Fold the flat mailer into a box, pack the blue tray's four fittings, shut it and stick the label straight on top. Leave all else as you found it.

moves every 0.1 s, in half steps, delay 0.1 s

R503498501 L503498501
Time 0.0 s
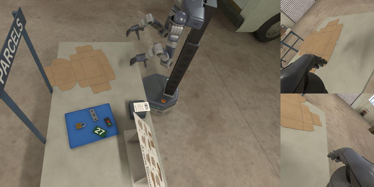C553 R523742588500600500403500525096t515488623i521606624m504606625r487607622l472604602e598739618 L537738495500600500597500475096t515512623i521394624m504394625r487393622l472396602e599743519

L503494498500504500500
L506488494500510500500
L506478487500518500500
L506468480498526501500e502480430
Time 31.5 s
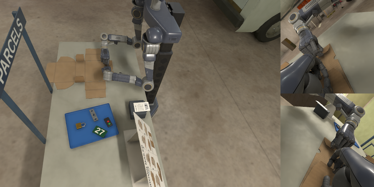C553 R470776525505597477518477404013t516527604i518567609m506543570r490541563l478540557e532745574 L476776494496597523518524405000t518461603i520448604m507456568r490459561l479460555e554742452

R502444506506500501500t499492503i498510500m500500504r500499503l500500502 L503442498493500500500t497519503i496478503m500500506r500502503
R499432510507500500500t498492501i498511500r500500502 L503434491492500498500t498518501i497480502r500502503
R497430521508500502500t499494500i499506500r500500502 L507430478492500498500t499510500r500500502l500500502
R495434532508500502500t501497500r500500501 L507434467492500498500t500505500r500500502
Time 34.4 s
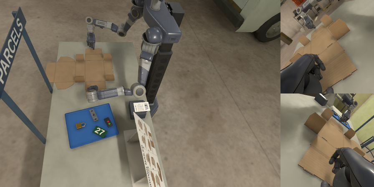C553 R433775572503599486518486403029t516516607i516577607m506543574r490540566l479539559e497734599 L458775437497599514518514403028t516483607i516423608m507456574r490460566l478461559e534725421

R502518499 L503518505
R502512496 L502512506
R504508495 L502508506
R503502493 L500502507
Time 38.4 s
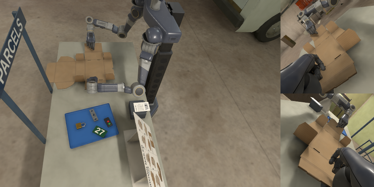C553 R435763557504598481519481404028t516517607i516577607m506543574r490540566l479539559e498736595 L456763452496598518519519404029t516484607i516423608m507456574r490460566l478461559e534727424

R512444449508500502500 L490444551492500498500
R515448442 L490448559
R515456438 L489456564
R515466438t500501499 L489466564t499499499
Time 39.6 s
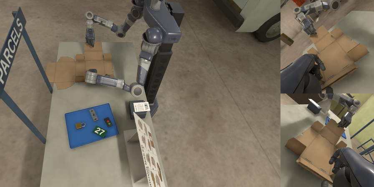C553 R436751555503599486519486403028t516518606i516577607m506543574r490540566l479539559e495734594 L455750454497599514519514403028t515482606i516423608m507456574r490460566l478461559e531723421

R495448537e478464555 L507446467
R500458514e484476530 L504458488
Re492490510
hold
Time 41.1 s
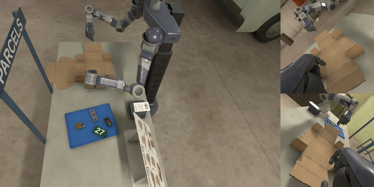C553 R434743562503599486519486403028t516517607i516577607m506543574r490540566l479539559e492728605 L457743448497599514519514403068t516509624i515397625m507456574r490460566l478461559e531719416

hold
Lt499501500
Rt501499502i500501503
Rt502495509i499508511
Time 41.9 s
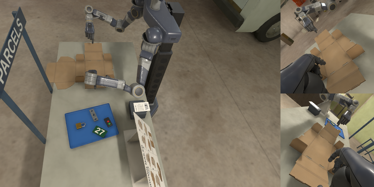C553 R434743562503599486519486403051t518504621i514596624m506543574r490540566l479539559e492728605 L457743448497599514519514403072t515512623i516394624m507456574r490460566l478461559e531719416

Rt499493499
Ri500503499
hold
Rt499503501i500499500 Lt500497501i500501500
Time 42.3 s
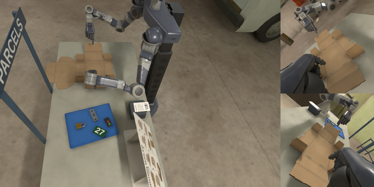C553 R434743562503599486519486403070t516488623i515603625m506543574r490540566l479539559e492728605 L457743448497599514519514403072t515512623i516394624m507456574r490460566l478461559e531719416

R499498498t500512501i500489501 L500500507498498501500t500489502i500509502
R496498493t500511501i500488501e492492505 L499500520497496499500t500487501i500511501
R491500487503498501500t500512500i500490500e486486511 L497500535497494499500t500488500i500516501
R485500481t500511500i500490500e482484509 L493502548496492498500t500490499i500513500
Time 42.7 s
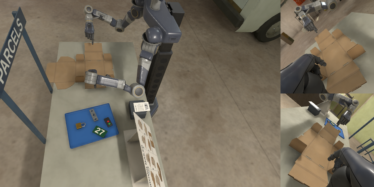C553 R434743561503599486519486403056t515497625i515594626m506543574r490540566l479539559e491727605 L456743449497599513520513403059t515503625i516402625m507456574r490460566l478461559e531720417

R482500476503500501500t500513500i500489500 L490504559494490499500t500489500i500513500
R480500473503500501500t500514500i500489500 L488502570494488499500t500486500i500512500
R479500468504498502500t500512500i500490500 L489502574494486499500t500491500i500506500r500500499l501500500
R479498468504498502500t500510500i500488500 L489504574494488499500t501481498i501517498m500500497r500500497l501499498e477504512
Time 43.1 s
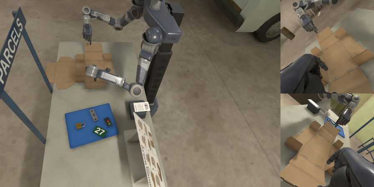C553 R430743556503599489520489403037t515511624i515582626m506543574r490540566l479539559e487724606 L454744461498600509527509404037t515490624i516419625m507456574r490460566l478461559e529722420

R478500469504500502500t500509500i500488500 L489502574494488499500t500498500i500502500m499500500r499500500l501500500
R478500469504500502500t500509500i500494500 L487502573493486497500t500499500i500503500r500500501
R479500471t500499500i500497500 L489506571494486499500t499505501i499494501m500500502
R479500471503498501500t501509498i502487497m500500498r500500498l500500499 L490512569494488499500
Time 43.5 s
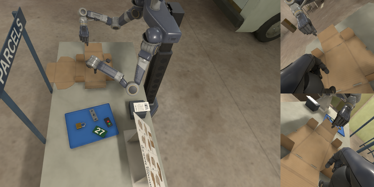C553 R424743549502600492521492402019t515523624i515569626m506543574r490540566l479539559e481721603 L451745477499600504537504407024t516480624i516426625m506456573r490460565l479461559e523723423

R479500471506498501500t500502500i500498500m499500500r499500500l500500501 L492522565496488501500
R479500468t501509498i501492498m500500499r500500499l500500499 L494532557497490499500
R479498468504500502500t501516496i501488496m500500497r500500497l500500498 L496542548498490501500e493512522
R479498468504500502500t500499501i499504501m500500501r500500501l500500501 L497552543498490501500
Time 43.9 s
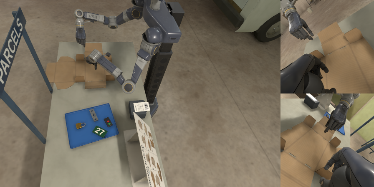C553 R419744543502600495522495403011t516528624i516564625m506543574r490540566l479539559e475718599 L449749491500600500545500411028t515482625i515424625m506456574r490460566l479461559e519725428

R479500468504500502500t499494502r500500501l500500501 L500556536500492500500
R479500471504498502500m500500502 L500556529501494502500
R480502473i499504500 L500552519501496502500
R484506475503500501500 L502548513
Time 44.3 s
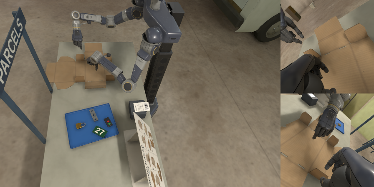C553 R414744536501600498522498403012t515528624i515566626m506543574r490540566l479539559e470714594 L448761499500600500550500414028t515482625i515424625m506456574r490460566l479461559e520729433

R487512480 L502542506500498500500
R490518485501500502500 L501538502
R494522487 L502530499
R495526489 L503522501
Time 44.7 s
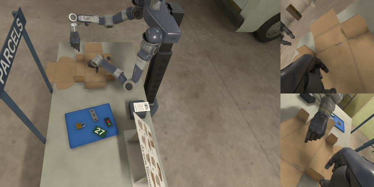C553 R410747531500600500523500403014t515526625i515567625m506543574r490540566l479539559e467712590 L448771501500600500552500414028t515482625i515424625m506456574r490460566l479461559e523732437

R497526492 L503516501
R498524494 L502512499
R499518496 L502512499
R499514496t500502500 L502514499
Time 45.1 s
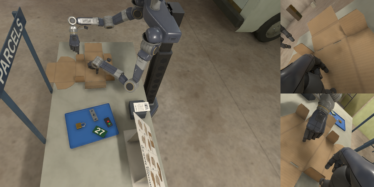C553 R409752530500600500523500403014t515526625i515567625m506543574r490540566l479539559e467712588 L448774501500600500552500414027t515482625i515424625m506456574r490460566l479461559e524733438

R498518497t500507500i500496501
R499526498
R500526500t500506500i500495500
R500524500t500505500i501492500
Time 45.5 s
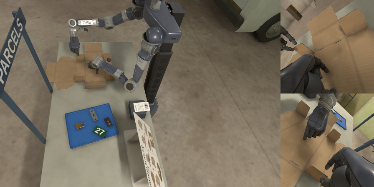C553 R409757529500600500523500403008t515531625i515565626m506543574r490540566l479539559e467713586 L448774501500600500552500414028t515483624i515424625m506456574r490460566l479461559e524733438

R500518500t500505500i501493500
R502512499t500505500i501493500
R502506499t500505499i501493499 Li499498500
Rt500505499i501494499
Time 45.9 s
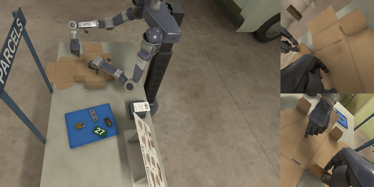C553 R409761529500600500523500403000t515537625i516557626m506543574r490540566l479539559e468714586 L448774501500600500552500414028t515483624i515424625m506456574r490460566l479461559e524733438

R501500502t500505500
Rt501509497i502491496
R504498499501502504500t502522490i504477489m500500497r500500497l500500498 Lt501500500
R509496496498506511500t505534481i507466480l501500497
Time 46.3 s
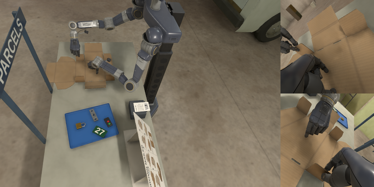C553 R409761529500600500523500403000t515539625i517554626m506543574r490540566l479539559e468714586 L448774501500600500552500414028t515483624i515424625m506456574r490460566l479461559e524733438

R518492498495506522500t505535480i507465478m500500497r500500497
R527490504494504530500t505534481m500500497r500500497l501501497 L503514498
R533490507493500533500m500500497r500500497 Li499498501
R536492508492500536500m500500497l500500498
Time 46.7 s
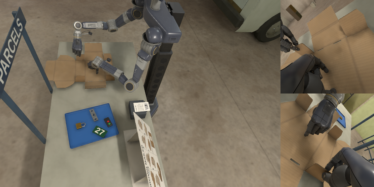C553 R411760529485599497519500402000t515541624i517552625m506543570r490540562l479539556e476722591 L448774501500600500551500414028t515483624i515424625m506456574r490460566l479461559e524733438

R540494507493500533500m500500497r500500497l500500498
R545496507495498529500 Li499497501
R549500506497498521500m500500497r500501497l500501498
R549504506 Lt500499500
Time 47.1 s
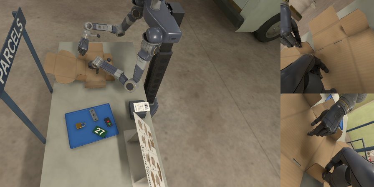C553 R418759530460591492519500402000t515541624i517552625m506544567r490540559l479540554e493734594 L448774502500600501551501414028t515483624i515424626m506456574r490460566l479461559e524733438

R548510507501500497500
R545516507504498488500m500501498r499501499l500501499 Li499498500
R541522504505498482500
R537528505504498481500 Lt498498500
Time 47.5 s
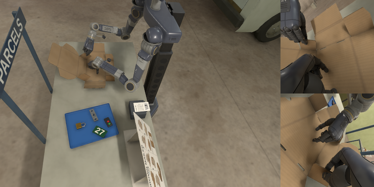C553 R427759532458590492518500402000t514542623i516553625m506544564r490541557l479541552e504738593 L448774502500600501551501414030t516484624i515422626m506456574r490460566l479461559e524733438

R532532501501504483500r500501499l500501499
R529534493499514484500 Lt498497500i500500499
R521534484496524486500
R511534476492532488500 Lt498497500i500501499
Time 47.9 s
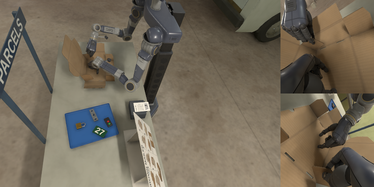C553 R434762532467594493513497401000t515542623i516553625m506545563r490542556l478542551e508740591 L448774502500600501552501414030t516483624i515422626m506456574r490460566l479461559e524733438

R503536475491536489500 Lt499496500i501505500m500500499
R496536472490536492500t504531483r500501500 Lt499490499i501512499m500500497r500500497l500499498
R492536477491532494500 Lt500483497i502519498l500500497
R490538485495524496500 Lt500481497i502520497m500500497
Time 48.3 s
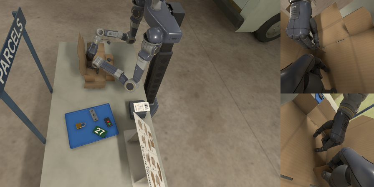C553 R436767526470595494487489401000t518543623i516554626m506545563r490542556l478542551e517743585 L448774502500600500552500414029t516483624i515422625m506456573r490460566l479461559e524733438

R492536491498514497500t502532482 Lt500485497i502510498m500500497r500500497l501500498
R498534497499506496500 Lt499506501i499487502m500500502r500500502l500500502
R499534498 Lt498512502m500501503l500500502
Lt498514502i498486502
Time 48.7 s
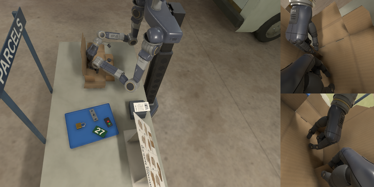C553 R434768524469595494475485404000t519543623i516554625m506545563r490543556l478542551e520744582 L449775501500600499552499414011t516473623i517437623m507456570r490460563l479461556e524733438

Lt498514502i498488502m500500502r500500502l500500502
Lt499514501i499489501
R497502499500500500500 L497502499t499514501i499489501
Lt499513501i499490501
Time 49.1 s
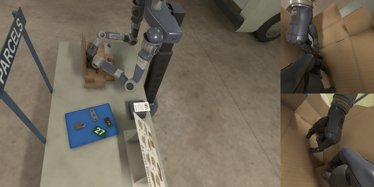C553 R434768524469595493474485405000t519543623i516554626m506545563r490543556l478542551e520744582 L448774502500600500552500414022t515479624i515427625m507457574r490460566l479461560e524733438

Lt500506500i499492501
Lt501497500
Lt501493500
Lt500493500i499496500
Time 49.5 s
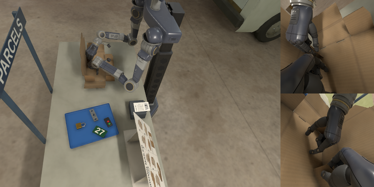C553 R434767524468595494474485405000t519543623i516553625m506545563r490543556l478542551e521744582 L448774501500600500552500414037t514490625i515421626m507457574r490460566l479461560e524733438

R502510499 Lt500495500i499497500
R502526499502496496500 L502512499t500496499i500498500
R502542499503494493500 L502520499t500496499i500499500
R501544502503496493500 Lt500495499i500501500
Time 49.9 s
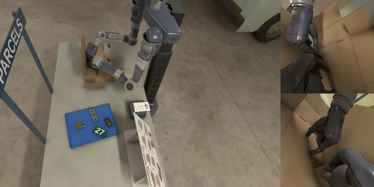C553 R434767523469595493474485405000t519543623i516554626m506545563r490543556l478542551e521744582 L448774501500600500552500414032t515485625i514420626m507457574r490460566l479461560e524733438

L500520500
Lt501495500i501503500
Li502504500
Lt502498500i502501500
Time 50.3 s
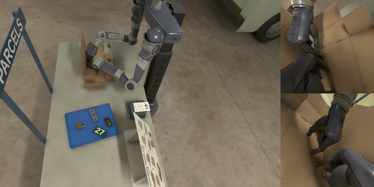C553 R434768524469595493475485404000t519544622i516554626m506545563r490543556l478542551e520744583 L448774501499600500552501415032t514485624i514419625m507457574r490460566l479461560e524733438

L500508500
L503494501t502499500
L507470500500502500500t501500501
L511446498501502502500t499497500i500503500
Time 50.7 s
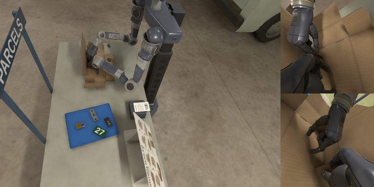C553 R434768524469595493475485404000t520544622i516554626m506545563r490543556l478542551e520744582 L449773501500600500551500414031t516484624i515420625m507457574r490460566l479461560e524733438

L521440489503508505500t499490500i500511500
L538444478505516511500i499512500e538502482
L554448470508522516500t500498500i500503500e565508486
R502540499 L566452462509526518500t501486497i501513497m500500498r500500498l500500498
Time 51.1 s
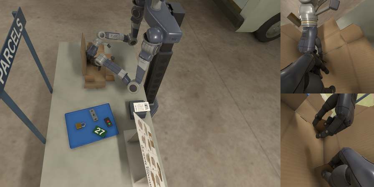C553 R434768524469595493475485404000t520544622i516554626m506545563r490543556l478542551e520744582 L455761498493600503544506410018t515476624i515430626m507457574r490460566l479461560e528733435

L568454458510530520500t500499500i500502500m499500500r499500500l501500500
L568458458510530520500t501488497i502515496m500500499r500500498l500500499
L563472457509526518500t499504501i499497501m500500501r500500501l500500501
L558490457507522515500t500494499i500506499m500500499r500500499l500500499e574498507
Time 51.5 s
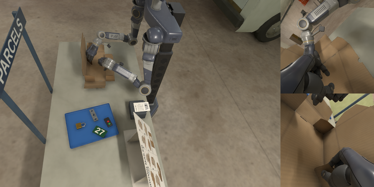C553 R434768524469595493475485404000t520544622i516554626m506545563r490543556l478542551e520744582 L470750489479597514523518404006t516469623i516439624m506457573r490460565l479461559e547736436

L549508458505518511500t499506502i498493502m500500501r500500501l500500501
L542522458505516508500i499496501
L531526468503512505500e550482489
L521522477502508503500t500497500i500502500e536472472
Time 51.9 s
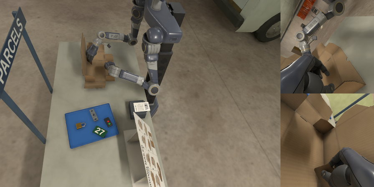C553 R434768524469595493475485404000t520544622i516554626m506545563r490543556l478542551e520744582 L480752481472594521509524403012t515472624i515434625m506457574r490460566l478461560e562735438

L510524486t500494500i500504500e523472466
L501530494i500504500e513476468
L496530498t500496500i500504500e505482475
L496526501t500496500i500504500e504486483
